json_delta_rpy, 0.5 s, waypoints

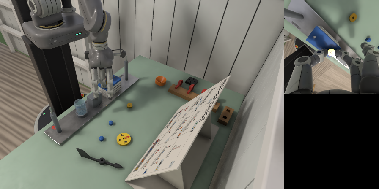R 466 36 100, 0 0 -100, 80 -60 0, 21, tips 0 -24 175, 30 98 175, 0 20 178, -30 94 176. Base. Camera 1083 -321 665, -53 51 -68, 67 74 4

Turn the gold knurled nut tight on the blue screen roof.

{"arm": {"position": {"x": -0.4, "y": -0.4, "z": 0.8}, "rotation": {"roll": 0.0, "pitch": 0.2, "yaw": -56.5}, "grip": 0.04, "thumb": {"thumb_x": 0.0, "thumb_y": 3.1, "thumb_z": -1.0}, "index": {"index_x": 0.0, "index_y": -2.3, "index_z": 0.3}, "middle": {"middle_x": 0.0, "middle_y": -5.2, "middle_z": -2.1}, "ring": {"ring_x": 0.0, "ring_y": 0.4, "ring_z": -0.6}}, "base": {"forward": -0.3, "left": 0.0, "turn_left": 0.0}}
